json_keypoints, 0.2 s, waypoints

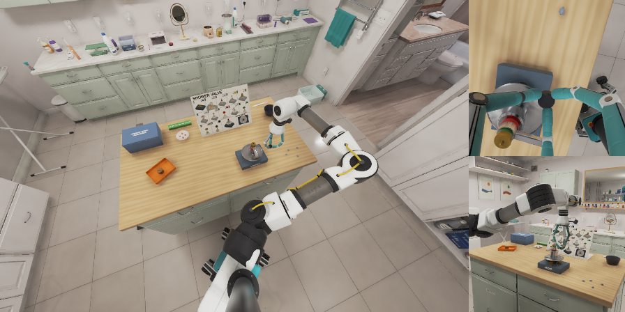R 151 -653 1065, 1 0 -100, -54 84 -1, 18, tips 0 -15 199, 12 7 199, -15 10 199. Base. Head -59 58. Camera 53 -70 1839, 27 -45 -85, -85 -52 0
{"arm": {"points": [150.3, -652.8, 1185.1, 161.3, -669.1, 1065.2, 140.8, -637.4, 1065.0], "thumb": [0.0, -14.7, 198.5], "index": [11.9, 6.7, 199.1], "middle": [-14.8, 9.5, 198.8]}, "base": [0.0, 0.0, 0.000], "head": [-1.025, 1.014]}

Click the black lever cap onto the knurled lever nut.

{"arm": {"points": [208.0, -632.1, 1210.9, 216.8, -640.6, 1091.0, 200.7, -623.8, 1090.8], "thumb": [0.0, 0.8, 193.6], "index": [-8.9, -5.4, 190.0], "middle": [5.8, -2.6, 190.6]}, "base": [0.1, 0.1, 0.000]}
